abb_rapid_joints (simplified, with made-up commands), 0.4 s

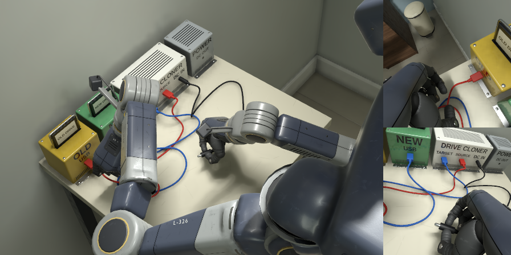R joints -77 17 41 103 -34 -83 65, 440 28 48, 12 32 -94, 87 -48 -6, 1, tips 17 35 106, 19 55 108, 7 45 62, -10 43 56, -22 41 51. L joints 28 68 -79 79 42 -102 139, 573 182 88, 25 -28 -93, -2 -96 28, 10, tips 18 -29 106, 18 -65 108, 6 -43 74, -10 -40 66, -21 -39 59. Torso joints 568. Base. Camera -90 576 1112, 45 -43 -78, -76 -65 -7
T_ROB_R: MoveAbsJ [-77.5,17.2,40.8,102.9,-33.8,-83.1,65.1], v10, fine, tool0;
T_ROB_R: g_MoveTo 0.8;
T_ROB_R: Set_thumb [17.3,34.6,106.0];
T_ROB_R: Set_index [18.6,55.4,107.9];
T_ROB_R: Set_middle [6.6,45.3,62.5];
T_ROB_R: Set_ring [-9.7,42.8,55.9];
T_ROB_R: Set_little [-21.8,41.3,51.2];
T_ROB_L: MoveAbsJ [28.5,68.0,-79.3,79.1,42.2,-102.1,139.3], v10, fine, tool0;
T_ROB_L: g_MoveTo 10.4;
T_ROB_L: Set_thumb [17.7,-28.8,106.3];
T_ROB_L: Set_index [17.9,-65.0,107.6];
T_ROB_L: Set_middle [5.7,-43.4,74.1];
T_ROB_L: Set_ring [-9.6,-39.9,66.2];
T_ROB_L: Set_little [-21.3,-39.4,59.2];
Set_torso [568.1];
Set_base [0.0,0.0,0.0];

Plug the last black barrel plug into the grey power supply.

T_ROB_R: MoveAbsJ [-74.1,24.8,44.3,98.8,-43.5,-91.2,78.2], v150, fine, tool0;
T_ROB_R: g_MoveTo 0.0;
T_ROB_R: Set_thumb [18.3,41.6,103.0];
T_ROB_R: Set_index [19.7,48.9,104.4];
T_ROB_R: Set_middle [6.6,45.4,62.4];
T_ROB_R: Set_ring [-9.8,43.0,55.5];
T_ROB_R: Set_little [-21.3,41.3,51.8];
T_ROB_L: MoveAbsJ [28.4,64.2,-71.5,82.3,52.9,-98.5,138.4], v200, fine, tool0;
T_ROB_L: g_MoveTo 10.3;
T_ROB_L: Set_thumb [17.7,-28.7,106.3];
T_ROB_L: Set_index [17.8,-65.1,107.5];
T_ROB_L: Set_middle [5.6,-43.4,74.3];
T_ROB_L: Set_ring [-9.6,-39.9,66.3];
T_ROB_L: Set_little [-21.5,-39.6,58.6];
Set_base [0.1,0.0,0.0];
